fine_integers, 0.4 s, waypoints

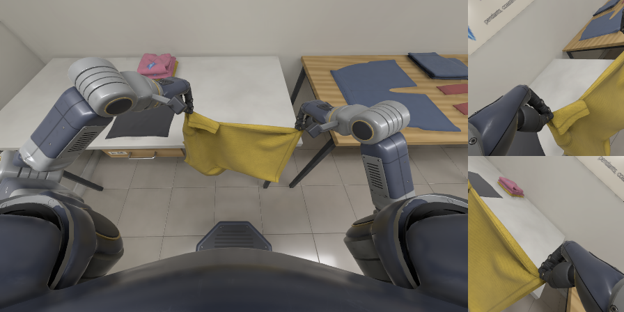R 451 -224 1004, 20 5 -98, 94 26 21, 0, tips 15 42 124, 22 48 125, 6 50 126, -13 47 122, -27 49 109. L 458 137 1071, 20 -8 -98, -91 35 -21, 0, tips 12 -47 123, 21 -46 124, 4 -54 127, -13 -47 121, -28 -49 110. Base. Head 0 60. Camera 99 0 1414, 50 0 -87, 0 -100 0
45085,-22414,100350,18245,23848,2497,0,1485,4248,12438,2191,4787,12484,584,5038,12562,-1258,4678,12200,-2714,4922,10909,45784,13714,107100,-17115,24757,-2662,0,1182,-4655,12263,2087,-4555,12393,416,-5399,12688,-1250,-4671,12123,-2806,-4872,10960,0,0,0,-15,10483

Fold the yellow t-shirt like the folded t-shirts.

49248,-22458,96977,18434,23927,2176,59,1944,7735,10534,1825,2906,11488,508,3944,11960,-1258,4673,12201,-2705,4921,10910,50733,13743,103596,-17370,24755,-2338,0,1941,-7575,10618,1841,-2923,11496,472,-4057,11959,-1246,-4745,12207,-2791,-4956,10955,-8,1,-1,-3,10463
